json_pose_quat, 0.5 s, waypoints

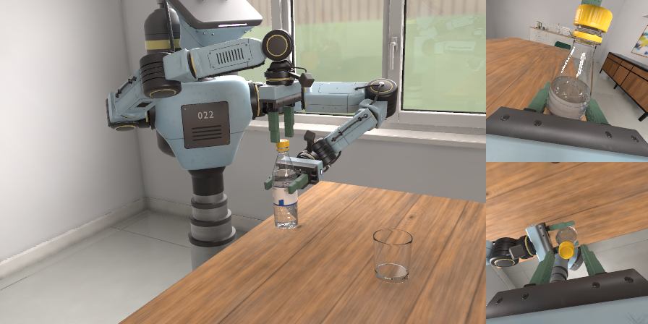R 421 144 1044, 0 1 -100, 66 -75 0, 51. L 433 131 920, 67 -73 -14, -74 -67 -1, 56. Camera 1469 -148 1295, -94 17 -28, 20 98 -6
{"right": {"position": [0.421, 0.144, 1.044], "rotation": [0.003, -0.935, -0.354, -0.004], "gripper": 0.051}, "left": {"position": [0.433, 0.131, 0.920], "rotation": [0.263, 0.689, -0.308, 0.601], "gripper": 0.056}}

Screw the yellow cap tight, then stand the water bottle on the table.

{"right": {"position": [0.421, 0.144, 1.031], "rotation": [0.003, -0.935, -0.354, -0.005], "gripper": 0.043}, "left": {"position": [0.432, 0.131, 0.921], "gripper": 0.051}}
